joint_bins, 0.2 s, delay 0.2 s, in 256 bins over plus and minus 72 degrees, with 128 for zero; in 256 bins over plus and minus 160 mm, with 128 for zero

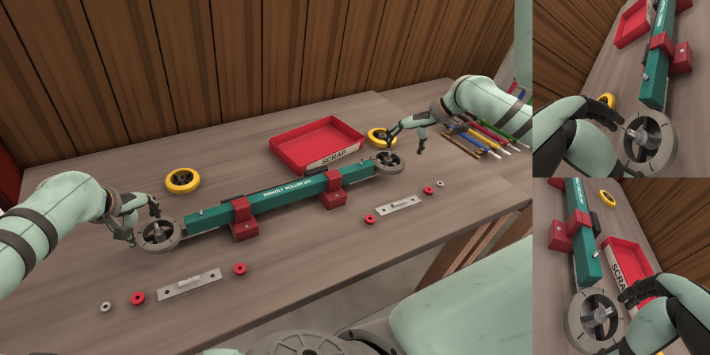R joints 31 67 -13 98 106 -81 4, 510 -346 124, -1 0 -100, 75 66 -1, 67, tips 13 -1 105, 18 79 106, 3 79 105. L joints 65 88 -69 99 121 -46 -13, 512 346 123, 0 0 -100, -74 67 1, 68, tips 12 1 105, 18 -79 105, 4 -80 105. Torso joints 247. Base. Camera 39 285 636, 67 -31 -67, -41 -91 1

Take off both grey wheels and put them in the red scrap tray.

128 128 128 128 128 128 128 214 128 128 128 128 128 128 128 128 128 128 128 128 128 128 128 128 216 128 128 128 128 128 128 128 128 128 128 128 128 128
